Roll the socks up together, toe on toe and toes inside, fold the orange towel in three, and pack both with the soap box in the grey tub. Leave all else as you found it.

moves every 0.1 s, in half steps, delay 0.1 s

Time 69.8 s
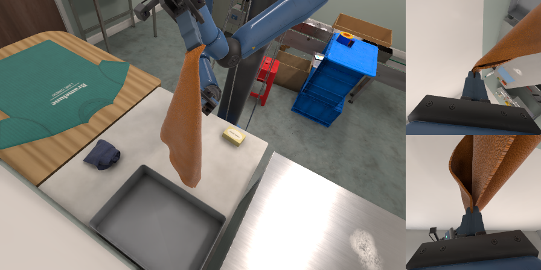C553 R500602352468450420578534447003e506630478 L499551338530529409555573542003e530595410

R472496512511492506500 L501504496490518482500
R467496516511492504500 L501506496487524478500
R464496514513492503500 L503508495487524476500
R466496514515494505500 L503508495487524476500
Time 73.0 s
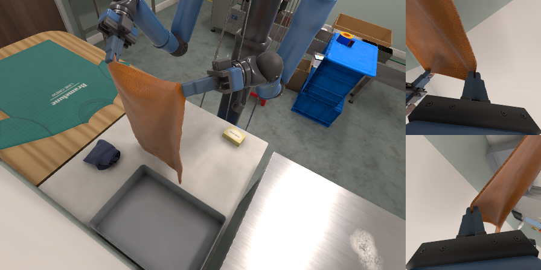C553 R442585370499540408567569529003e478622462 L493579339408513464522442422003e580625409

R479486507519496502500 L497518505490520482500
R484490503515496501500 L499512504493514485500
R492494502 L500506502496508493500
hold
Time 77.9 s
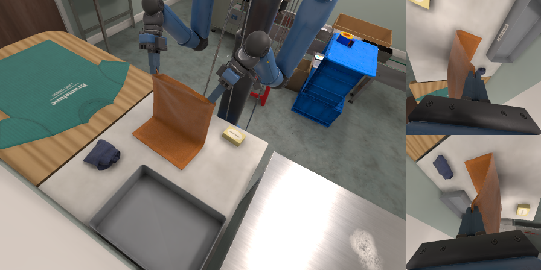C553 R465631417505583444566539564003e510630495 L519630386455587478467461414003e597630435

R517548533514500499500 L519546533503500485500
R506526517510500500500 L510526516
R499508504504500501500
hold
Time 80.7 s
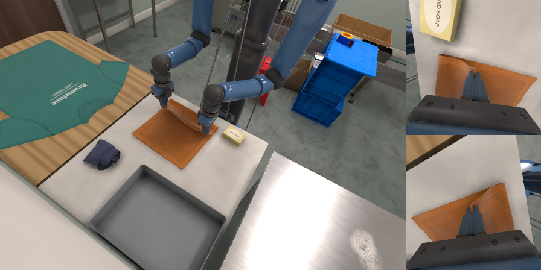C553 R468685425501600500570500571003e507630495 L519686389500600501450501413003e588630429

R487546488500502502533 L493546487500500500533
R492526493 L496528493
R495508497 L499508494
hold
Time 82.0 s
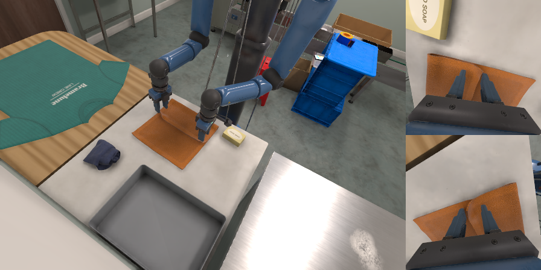C553 R465682422500600500572500569036e505630491 L518682385500600500453500412036e585629427

R463464453502524498500 L470464449502474500500
R455494442501528496500 L464494436502468498500
R452506439502530498500 L461508433503464497500
R452506439502532498506 L461508435504464499505
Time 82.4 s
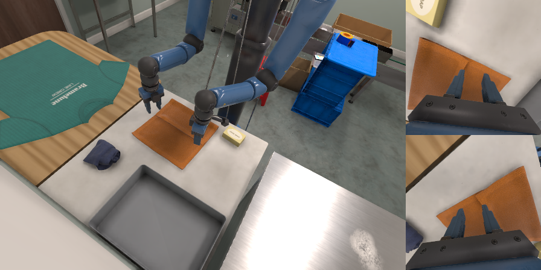C553 R456678411502600501585498553040e497629478 L510679373501600503475503403041e574626418

R454506438502532498500 L464506436502464502500
R454504440502530498500 L464504436502464500500
R455504442502530498500 L462504437502466500500
R455506444500530498504 L462504439502468500504
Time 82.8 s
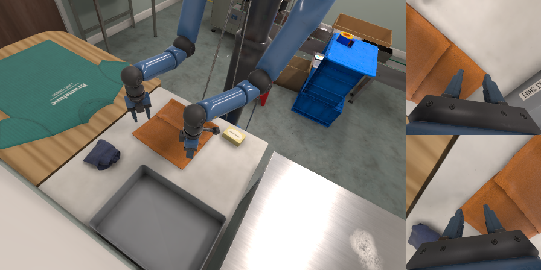C553 R445680397505600502595495530046e487625463 L501680358500600505502505400046e563618406

R463506455500524498500 L470504449502474500500
R474502467500516500500 L480502464500480502500
R488500482500508500500 L490500484
L499498496500498500500
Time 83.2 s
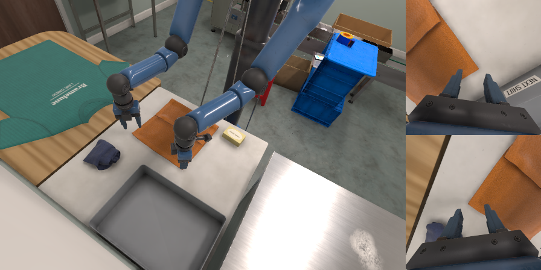C553 R439681389506600502598494517050e481620455 L496681350499600507517507402050e556612399

hold
hold
R500522502500500500494 L500522502498500500494
R501544504500500500488 L500546500498500500489
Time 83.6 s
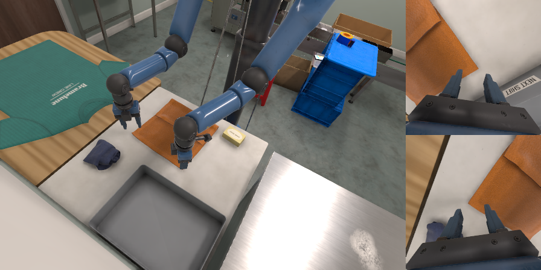C553 R439683390506600501598494517050e481620455 L496683350499600506517506402050e556612399

R501552504 L500554500
R502550502500502500500 L500548500
R502542502 L500540502
R502530502498500500461 L500530502
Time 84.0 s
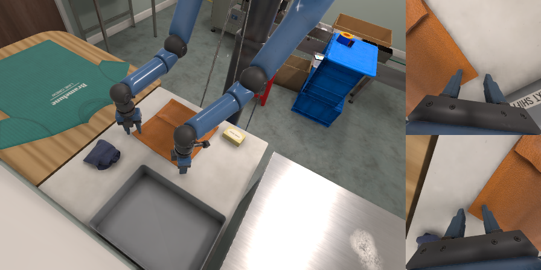C553 R440694390506600502598493516038e480620454 L496694350499600506517506402050e554610397

R505514503 L499514504
R507504503 L499504506500502500460
R507506503 L500506510
R505506503 L501506506
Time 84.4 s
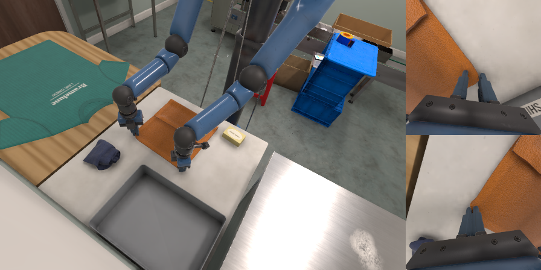C553 R441695390506600500598494517003e481621455 L496695352498600506517507402011e553609397

R503506503 L502506502
hold
hold
R501504504502498502500 L504504501
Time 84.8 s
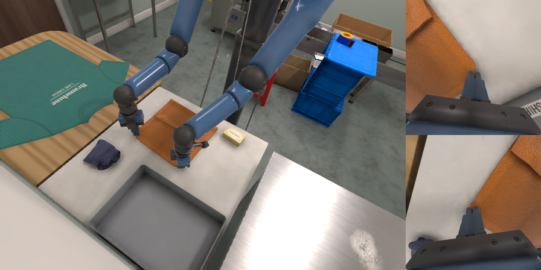C553 R442695390506600500598494517003e481621455 L496695352498600506517507402004e553610397

R506488511501492504500 L508488508498508498500
R514466519499484506500 L513468520494518499500
R523446530500474508500 L519446533491526498500
R534432542500468508500 L528434545491530498500
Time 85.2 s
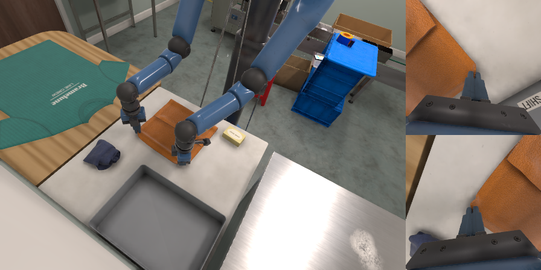C553 R445688394502600500596498528003e486624461 L498688356499600503505503400003e560616405

R543434556499466504500 L540434559494532499500
R550442567500466502500 L546442570498534498500
R553452572500466500500 L549452575500534498500
R554462576502466500500 L552462579502534498500
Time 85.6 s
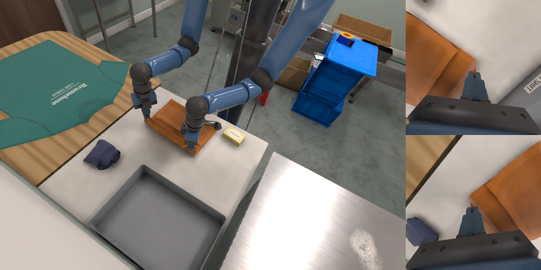C553 R455675407500600499586501551003e496629476 L507676370499600499480499402003e572625417

R556478580502466500500 L557478582502534498500
R559496583502466500500 L559498583502534500500
R557516584502468500500 L559518583502532500500
R552532579500470500500 L556532578500530498500
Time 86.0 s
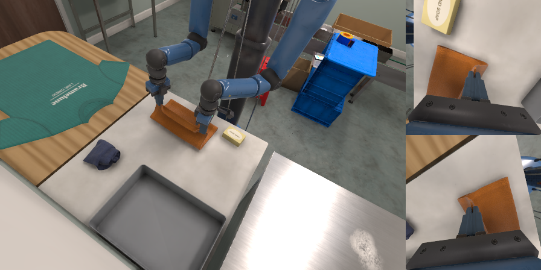C553 R468675425500600500570500571003e507630494 L520675388500600500456500410003e587630429

R546540568500474500500 L550538567500526498500
R537540557500480500500 L541540557502520500500
R526540543500488500500 L531542540502512500500
R517538531 L525540529500506500500
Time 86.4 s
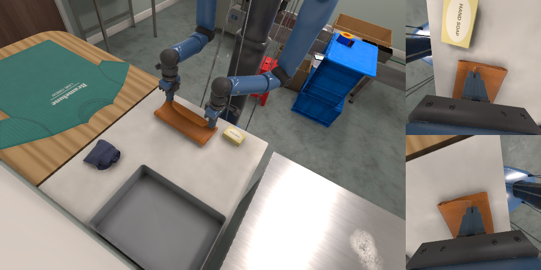C553 R477683438500600499559501581003e514627509 L529683401500600500443500418003e600630436

R513538524 L519538522
R511534520502498502533 L516534519500500500533
R505520513 L511520512
R501506504500500500500
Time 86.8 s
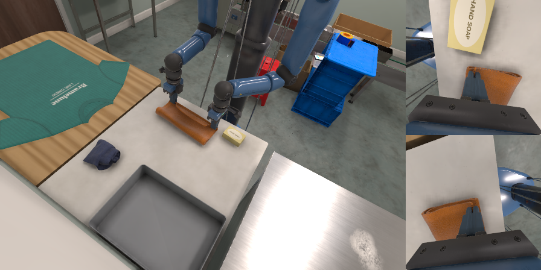C553 R479690442500600500558500582003e516626513 L532690405499600500442500418008e605630438

L502500500
hold
hold
hold
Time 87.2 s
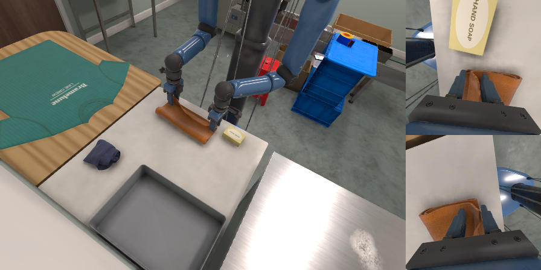C553 R479690442500600500558500582036e516626513 L532690405500600500442500418036e605630438

hold
R500496500 L500496500
R500474500 L500474500
R500452500500502500500 L500452500
R498440498500510500500 L500440498502490500500
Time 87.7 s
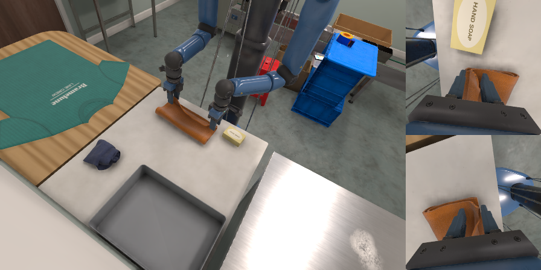C553 R479685442500600500558500581036e516626513 L532685405499600500442500418036e605630438

R497440497500522498507 L497440497502478502507
R494464493499536494500 L494464493505464503500
R494488489498548492511 L494490489507454503511
R491498488498554492500 L493498487507448503500
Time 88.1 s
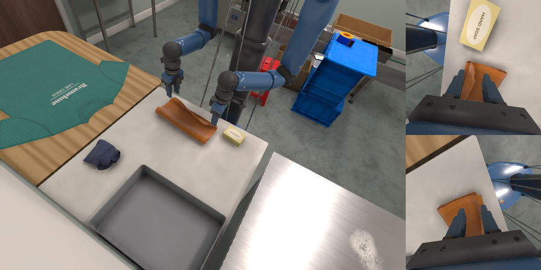C553 R478676441503600498578499563038e516627510 L531677403497600503465502406047e603630438

R491500488498554492514 L491498488507444505505
R491500488498556492500 L491500488507444505500
R491498488498556492505 L493500487505444505505
R492498490498556492500 L493498487505444505500
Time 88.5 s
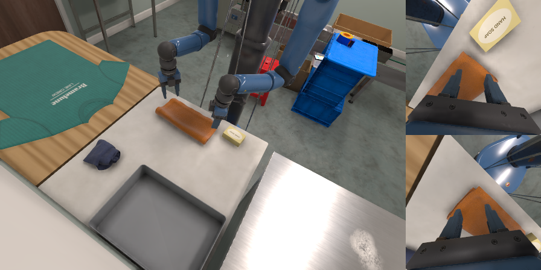C553 R476676438508600494597494525057e516628507 L529676400492600506508506401057e602630438

R491498488496556493505 L491498488507444505505
R489498488496556493500 L491498488507444505500
R491498488498556492504 L493500487507444505504
R491500488498554492500 L493500487507446505500
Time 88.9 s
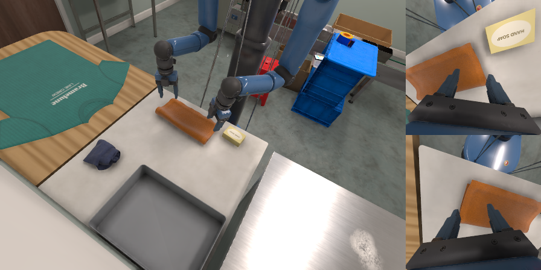C553 R474676435510599488597488481066e516628505 L527676397486599506549513414066e601630438

R491500488498550492500 L493498487505448505500
R492498490499544494500 L494498489505456503500
R492498492497536497504 L494498491505464503504
R495498495497526497500 L496498493503474503500
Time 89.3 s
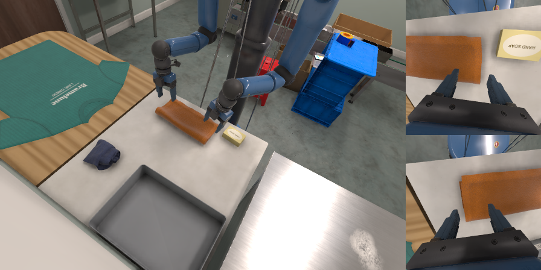C553 R472676433510598483585483450070e516628504 L526676395481598505575518436070e601630438

R497500497500518498500 L497500497500482502500
R500500498500510498500 L498500498500490500500
hold
hold
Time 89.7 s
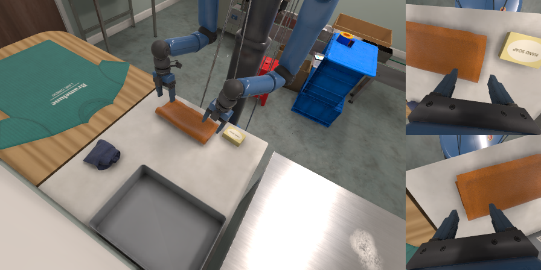C553 R472676432510598482580481443070e516628504 L525676394480598503580518443070e602630438

hold
R501512504493500506493 L503512505493498506493
R502528508486500511482 L505528511486496509482
R505538511481502514500 L504538518480494513500
R505544511479502515500 L504544520479492515500
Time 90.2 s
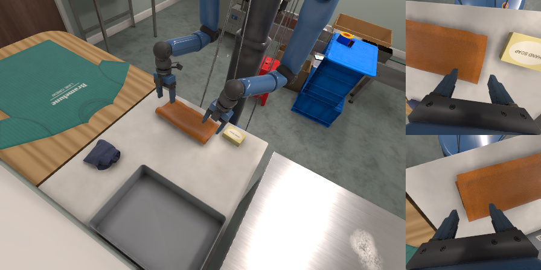C553 R472680433505597475581482444070e522626510 L526680396475597496581518444069e609629442

R502544510484502512500 L505544515482494512500
R501542506489502506500 L502542508490498508500
R500540500495500503500 L498542502
R500538498498500502460 L498536500498500502460
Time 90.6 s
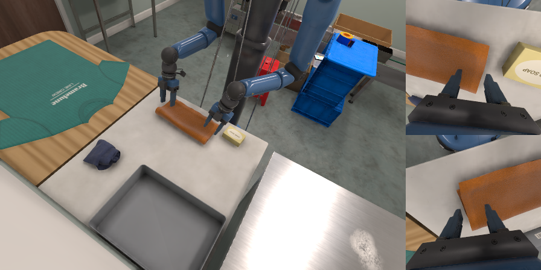C553 R473690435498594465581481445052e527624515 L527690399468594485581519445052e615628445

R505522495500500500460 L493520504500498500460
R513506493500500500490 L490506508500500500490
R515504493500500500490 L488506511500500500490
R513506493502500500492 L488506509502500498493
